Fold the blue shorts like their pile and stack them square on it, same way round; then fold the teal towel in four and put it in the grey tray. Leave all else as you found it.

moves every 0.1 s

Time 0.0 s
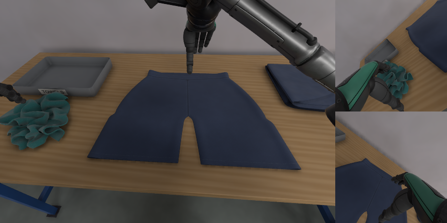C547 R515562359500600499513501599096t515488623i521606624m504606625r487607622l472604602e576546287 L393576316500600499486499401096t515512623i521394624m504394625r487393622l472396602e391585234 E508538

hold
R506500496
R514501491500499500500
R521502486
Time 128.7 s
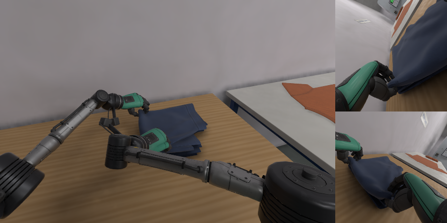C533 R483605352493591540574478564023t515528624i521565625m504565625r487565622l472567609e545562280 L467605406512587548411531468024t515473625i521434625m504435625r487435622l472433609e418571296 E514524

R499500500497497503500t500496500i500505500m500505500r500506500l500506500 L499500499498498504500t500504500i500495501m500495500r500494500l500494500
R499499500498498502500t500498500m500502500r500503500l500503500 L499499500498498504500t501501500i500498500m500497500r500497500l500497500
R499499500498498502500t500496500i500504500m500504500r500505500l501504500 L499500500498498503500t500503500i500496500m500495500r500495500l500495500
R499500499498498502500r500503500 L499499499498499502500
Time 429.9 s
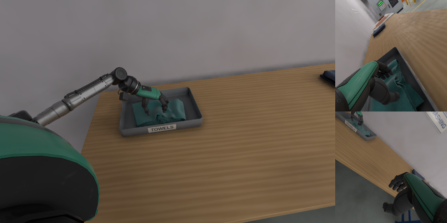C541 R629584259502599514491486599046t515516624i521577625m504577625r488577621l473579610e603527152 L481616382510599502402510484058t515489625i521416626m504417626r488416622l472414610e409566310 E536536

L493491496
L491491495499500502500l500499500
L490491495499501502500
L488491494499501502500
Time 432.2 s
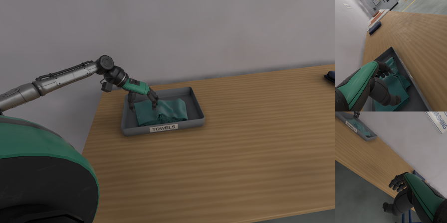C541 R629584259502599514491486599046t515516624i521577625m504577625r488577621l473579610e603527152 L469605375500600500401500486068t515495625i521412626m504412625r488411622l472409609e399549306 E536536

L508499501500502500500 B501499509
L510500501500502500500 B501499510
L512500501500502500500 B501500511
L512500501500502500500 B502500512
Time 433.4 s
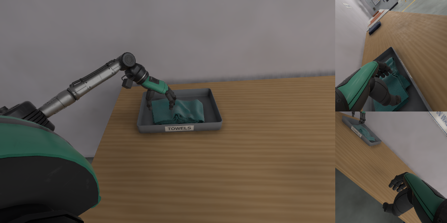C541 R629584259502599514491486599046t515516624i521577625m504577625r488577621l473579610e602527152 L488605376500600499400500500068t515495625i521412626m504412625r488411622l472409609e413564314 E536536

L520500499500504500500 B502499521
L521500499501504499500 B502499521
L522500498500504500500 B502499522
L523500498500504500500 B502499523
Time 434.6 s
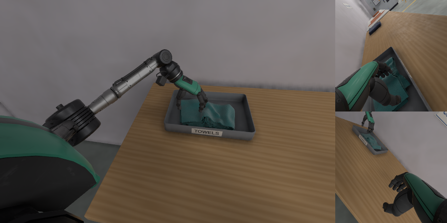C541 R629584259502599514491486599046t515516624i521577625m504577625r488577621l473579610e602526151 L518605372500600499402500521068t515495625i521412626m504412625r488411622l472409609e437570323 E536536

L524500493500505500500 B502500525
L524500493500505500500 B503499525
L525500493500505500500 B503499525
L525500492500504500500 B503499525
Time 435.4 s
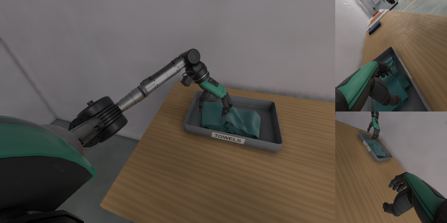C541 R629584259502599514491486599046t515516624i521577625m504577625r488577621l473579610e603526153 L538605366500600499406500534068t515495625i521412626m504412625r488411622l472409609e454570325 E536536

L522500491500505499500 B503499524
L521500491500505499500 B502500523
L520499491501504500500 B502500522
L519498490501504500500 B502499521
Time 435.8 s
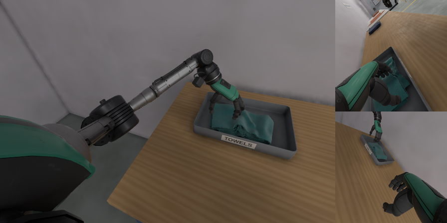C541 R629584259502599514491486599046t515516624i521577625m504577625r488577621l473579610e603526152 L547605362500600499409501541068t515495625i521412626m504412625r488411622l472409609e462570325 E536536

L519500490500504500500 B502499521
L519500490500504500500 B502499521
L517500490500504500500 B502499520
L516500491500504500500 B502499519
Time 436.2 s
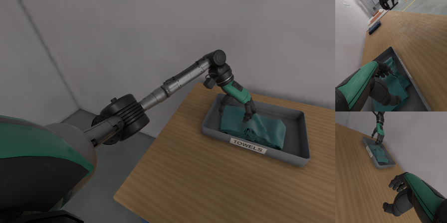C541 R629584259502599514491486599046t515516624i521577625m504577625r488577621l473579610e603526152 L556605358500600500411500546068t515495625i521412626m504412625r488411622l472409609e469569324 E536536

L515499491500503500500 B502500518
L514499491500503500500 B502500517
L514500491500503499500 B501500516
L513500492500503499500 B501499515
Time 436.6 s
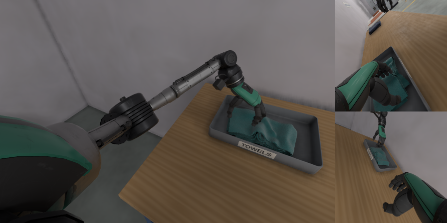C541 R629584259502599514491486599046t515516624i521577625m504577625r488577621l473579610e602526151 L563605353500600499414501551068t515495625i521412626m504412625r488411622l472409609e476567323 E536536

L512499492500503500500 B501499514
L510499493501503500500 B502499513
L510500493 B501500512
L509500494500502500500 B501500511
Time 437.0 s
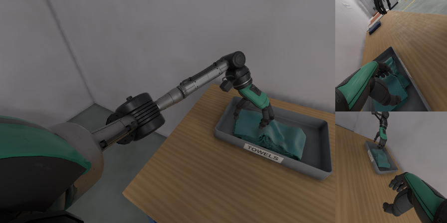C541 R629584259502599514491486599046t515516624i521577625m504577625r488577621l473579610e603526152 L567605351500600500416500555068t515495625i521412626m504412625r488411622l472409609e479567322 E536536

L507499494 B501500509
L506499495500502500500 B501500508
L506500495 B501500507
L505500496500501500500 B501499506
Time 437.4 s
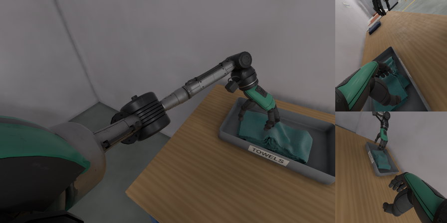C541 R629584259502599514491486599046t515516624i521577625m504577625r488577621l473579610e602526152 L571605348500600500418500557068t515495625i521412626m504412625r488411622l472409609e483566321 E536536

L504500497500501500500 B500499505
L503499498 B500500504
L501499498 B500500503
hold
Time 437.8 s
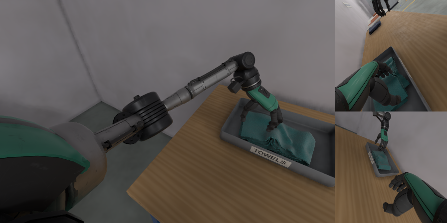C541 R629584259502599514491486599046t515516624i521577625m504577625r488577621l473579610e602526152 L572605347500600500418500558068t515495625i521412626m504412625r488411622l472409609e484565321 E536536

L500500500
hold
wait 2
E496500
E477500
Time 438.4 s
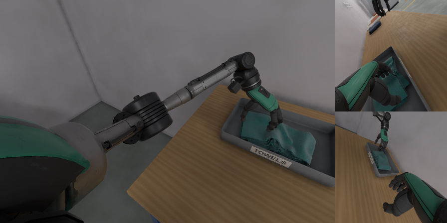C541 R629584260502599514491486599046t515516624i521577625m504577625r488577621l473579610e603526152 L572605347500600500418500557068t515495625i521412626m504412625r488411622l472409609e484565321 E536536

E446500
E413500
E393500
E391500
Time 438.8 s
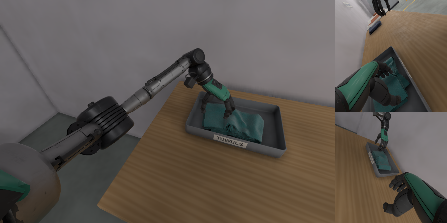C542 R614583296498599514462486591046t515516624i521577625m504577625r488577621l473579610e621526185 L534605363500600500405500531068t515495625i521412626m504412625r488411622l472409609e458565312 E519536

E410500
E442500
hold
hold
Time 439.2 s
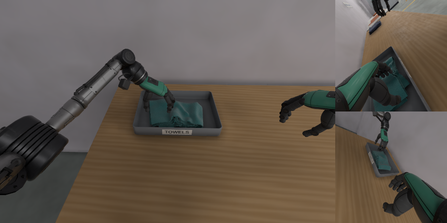C542 R588583328494599513436486575046t515516624i521577625m504577625r488577621l473579610e628526224 L491605367500600500400500500068t515495625i521412626m504412625r488411622l472409609e434565294 E501536

hold
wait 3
Li500499500
Lt516493501i501490498m500496500r500499500
Lt544468494i502477495m500484500r499489499l499497499
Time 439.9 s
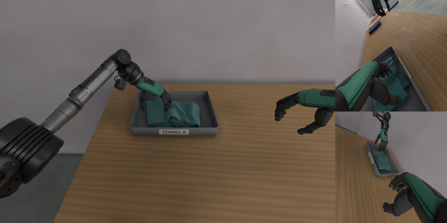C542 R587583329493599513435486575046t515516624i521577625m504577625r488577621l473579610e628526226 L489605367500600500400500499069t518494625i521410625m504411625r488411622l472409609e434565294 E500536

Lt555442478i504460484m500456492r498474496l496491496
Lt538425460i504462480m501447483r496454483l491479488
Lt500428455i504469478m501458481r496460481l490474482
Lt485454469i502484486r497477486l491474479
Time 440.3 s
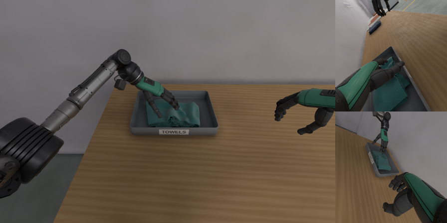C542 R587583329493599513435486575046t515516624i521577625m504577625r488577621l473579610e628526226 L489605367500600500400500499043t575419589i526365605m504357612r484368609l465393600e434565294 E500536

Lt485480487i501495496m500494494r499490491l495487489
Lt494498500i496511511m500507505r500497497
Lt496513509i491540526m499540518r501521513l500507506
Lt489527512i491571526m500587504r503569515l505540517
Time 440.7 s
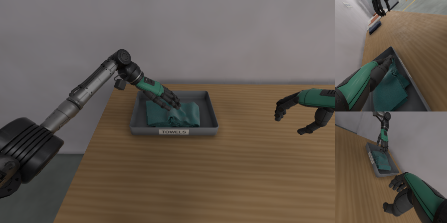C542 R587583329493599513435486575046t515516624i521577625m504577625r488577621l473579610e628526226 L489605367500600500400500499024t559400577i524365606m504356610r483359602l461380589e434565294 E500536

Lt478540508i496578513m502593467r506595482l514573499
Lt468543496i499551502m503562451r506574454l516571468
Lt476531493i500523497m502521462r504534453l506542456
Lt485518495i499506499l505511471
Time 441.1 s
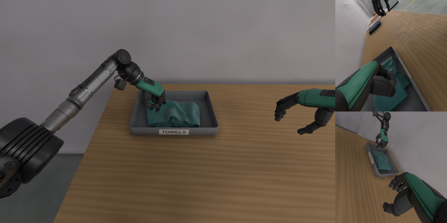C542 R587583329493599513435486575046t515516624i521577625m504577625r488577621l473579610e628526226 L489605367500600500400500499000t529448584i517445627m506456578r490459576l475462571e434565294 E500536

Lt495506498m500501496l503500490
R499500501m500501500r500501500 Lt497503498i500506498r500500496l501499496
R492500507501498499500 Li500504499m500500499
R485501515501496499500i500501500l500501500 Li500503499
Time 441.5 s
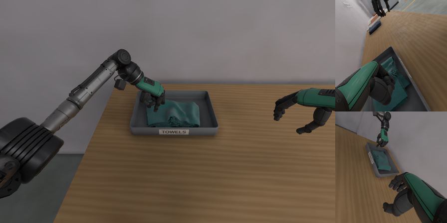C542 R586583330494599513434486574047t515516624i521577625m504578625r488578621l473579610e629528227 L489604367500600500400500499000t522455580i517452624m506457574r490460567l478461560e434565294 E500536

R479503520501495499500 L500501500r500500499
R477503522501494498500t500499500m500501500r500501500l500502500 L500502499
R476503524502494498500
R474503525503494498500i500501500r500501500 L499500499
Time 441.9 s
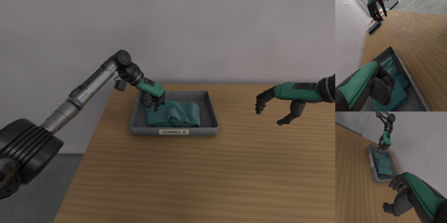C542 R576585339495599514428486568048t515515624i521578625m504578625r488579621l472581610e628542240 L489605366500600500400500499000t522455580i517452625m506457574r490460566l478461559e433565293 E500536

R472505525502493497500t500499500 L499501499
R472505526502492497500t500498500i500502500m500501500r500501500l500501500
R472506526503491497500 L500501499
R472507526503491497500i500502500m500502500r500502500l500502500 L500501499
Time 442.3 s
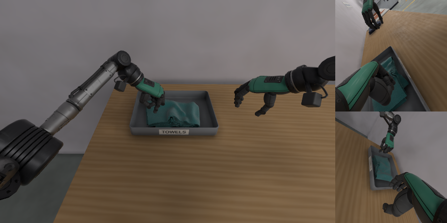C542 R566587349497599516421488559050t515514624i521579625m504579625r488579621l472582610e621556255 L489605366500600500400500499000t522455580i517452625m506457574r490460566l478461559e433566293 E500536

R472508525503491497500 L499501499
R473508525503491497500t500499500m500502500r500502500 L499501499
R474509524503491497500i500501500
R475510522503491497500t500498500i500501500r500502500l500501500e478505526 L500501499
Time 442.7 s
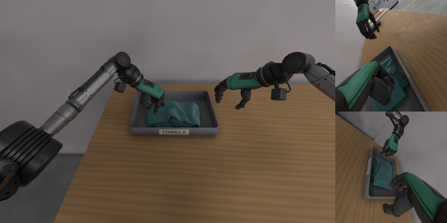C542 R552591362499598520412490546053t515513624i521581625m504581625r488582621l472584610e610562269 L489606366500600500400500499000t522455580i517452625m506457574r490460566l478461559e433566293 E500536

R476511521503491497500r500501500 L500501499
R478511520503491498500t500498500i500502500m500501500r500501500l500501500 L500501499
R479512518503491498500 L500501499
R481512516503491497500t500498500m500502500r500501500l500501500 L500501498
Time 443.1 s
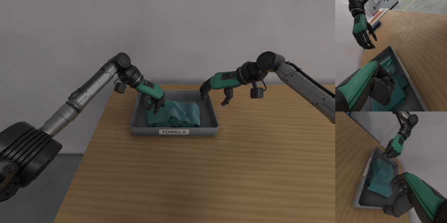C542 R543595370499597523406491534056t515511624i521582625m504582625r488583621l472585610e600564279 L489607365500600500400500499000t522455580i517452625m506457574r490460566l478461559e432567293 E500536

R483513514502491497500 L500501498
R484513513503491497500i500501500m500502500r500502500l500502500 L500501499
R486513511503491497500 L500501499
R488513509502492498500t500499500i500502500 L500501499
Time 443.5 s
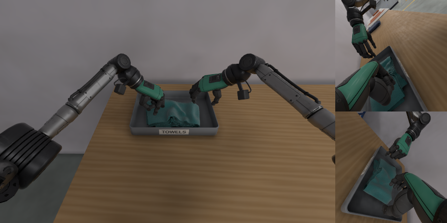C542 R536601376500597526402495521059t515510624i521583625m504584625r487584621l472587610e591565285 L489607365500600500400500499000t522455580i517452625m506457574r490460566l478461559e432567292 E500536

R489513508502493498500 L499501499
R490513507502493498500t500499500m500501500r500501500 L499501499500499500500
R492511505502493498500l500501500 L500501499
R494510504502494498500t500499500r500501500
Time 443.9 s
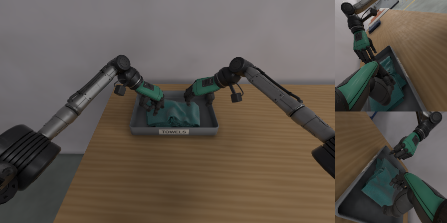C542 R531608379500596529400498508061t515509624i521585625m504585625r487585621l472588610e584565289 L489608364500600500400500498000t522455580i517452625m506457574r490460566l478461559e432568292 E500536

R495510503502495498500 L500500499
R496509502501495498500
R498505501
hold
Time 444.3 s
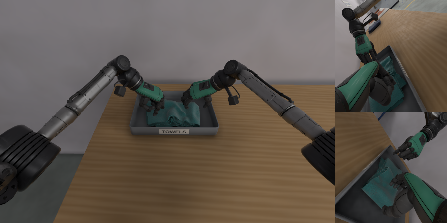C542 R529611381501595530400500502061t515509624i521585625m504585625r487586621l472588610e581565290 L489608364500600500400500498000t522455580i517452625m506457574r490460566l478461559e431568292 E500536

hold
hold
R500502500500500501500l500501499
R500504500500500502500t500501500i500499500m500499500r500499500l501499500
R499506500500499502500
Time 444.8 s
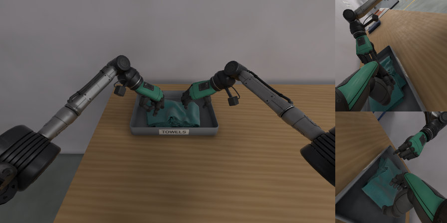C542 R529612381499595530400499502061t515509624i521585625m504585625r487586621l472588609e581566290 L489608364500600500400500498000t522455580i517452625m506457574r490460566l478461559e431568292 E500536

R499507500500499502500m501500500r500498500l500498500
R499508499499499503500t500501500i500499500m500499500l500499500
R499509499499499503500t500502500i500498500m500498500r500498500l500499500
R499510499499499503500t500505500i500497500m500499500l500499500
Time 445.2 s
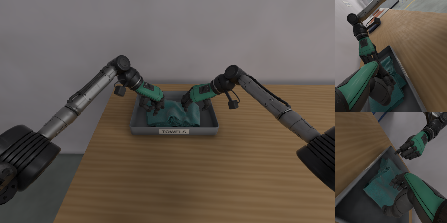C542 R529615381496595530400496500060t515509624i521584625m504584625r487584621l472586609e579567290 L489608364500600500400500498000t522455580i517452625m506457574r490460566l478461559e431568292 E500536

R499510499499499503500t500502500i500498500m500498500
R499509500500499503500t500504500i500498500m500499500r500499500l500498500
R499508500500499503500t500500501m500498500r500498500
R499508500499500503500t500504500i500498500m500499500
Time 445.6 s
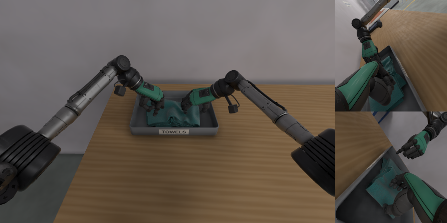C542 R528620380490595529400490499053t515514624i521581625m504582625r488582621l473584610e577569290 L489608364500600500400500498000t522455580i517452625m506457574r490460566l478461559e431568292 E500536

R499508499499500503500t500499500i500499500m500498500l500499500
R500507499500499502500t500500499
R500505500500499502500t500499500
R500503500
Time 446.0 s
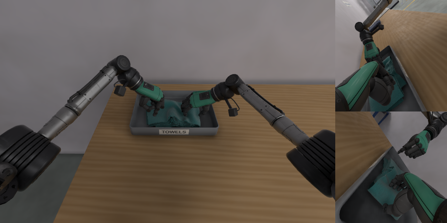C542 R528623380487595528401487498052t515514624i521580625m504580625r488581621l473583610e575569290 L489608364500600500400500498000t522455580i517452625m506457574r490460566l478461559e431568292 E500536

hold
hold
hold
Rt500503500i500499500r500495500l500496500
Rt501512499i500494500m500497500r500494500l500494500
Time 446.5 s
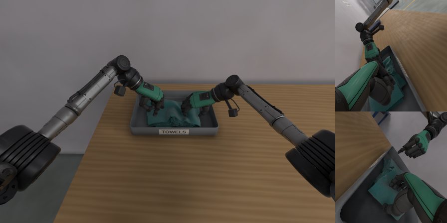C542 R528623380486595528401486498051t515514624i521580625m504580625r488580621l473582610e575569290 L489608364500600500400500498000t522455580i517452625m506457574r490460566l478461559e431568292 E500536

R499499500t501519497i500490499m500495499
Rt501519496i500489499m500494499r500496500l500496500
Rt501514497i499490499m500493500r500495500l500495500
Rt500504500i500495500r500494500l500494500
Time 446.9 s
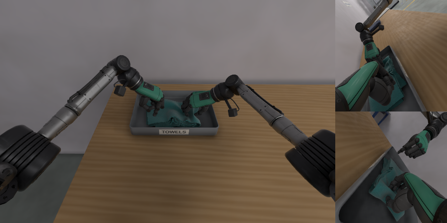C542 R527623380486595528401487498021t516535621i521568624m504573624r488572621l472574610e575569290 L489608364500600500400500498000t522455580i517452625m506457574r490460566l478461559e431568292 E500536

Rt500499501i500498500
Rt499493502i500502500m500501500r500500501l500500499
Rt499488502i500505500r500504500l500504500
Rt499487502i500506501m500503501l500505500
